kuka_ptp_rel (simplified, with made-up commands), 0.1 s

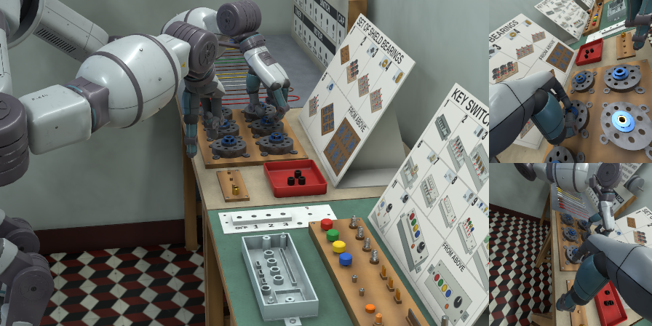R joints -9 70 38 134 86 -65 -18, 464 -385 73, -4 -4 -100, 68 73 -5, 68, tips 21 -2 153, 21 118 155, 9 55 92. L joints 79 6 -52 94 49 -80 -6, 687 -230 31, 1 -1 -100, -37 93 -1, 6, tips 24 -38 133, 27 -74 135, 9 -55 79. Torso joints 388. Base. Camera -85 -1876 707, 36 84 -40, 92 -40 -1

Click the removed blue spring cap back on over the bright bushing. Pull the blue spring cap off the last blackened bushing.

R: GRIP(67.3)
L: PTP_REL {A1 0.04, A2 0.00, A3 0.02, A4 0.05, A5 0.02, A6 -0.07, A7 0.05}
L: GRIP(9.2)
L: SET_index({index_x 0.0, index_y -1.8, index_z -0.3})
